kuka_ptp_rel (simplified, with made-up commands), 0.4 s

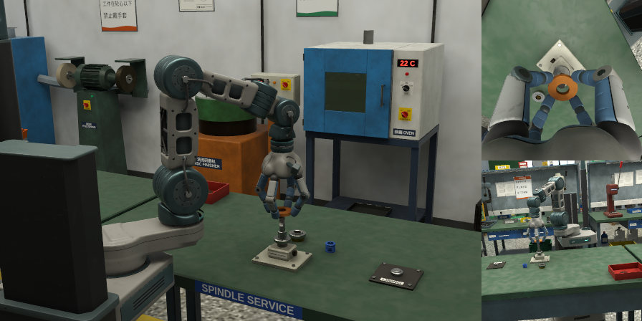R joints 43 2 -6 124 -1 62 -127, 380 -306 149, 0 1 -100, 12 99 1, 50, tips 0 -34 157, 37 0 157, 0 35 157, -32 0 157. Torso joints 559. Base. Camera -1013 -762 678, 89 37 -26, 37 -93 -2

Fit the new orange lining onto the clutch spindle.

PTP_REL {A1 -0.02, A2 -0.06, A3 1.09, A4 1.01, A5 0.04, A6 -2.10, A7 0.04}
GRIP(35.0)
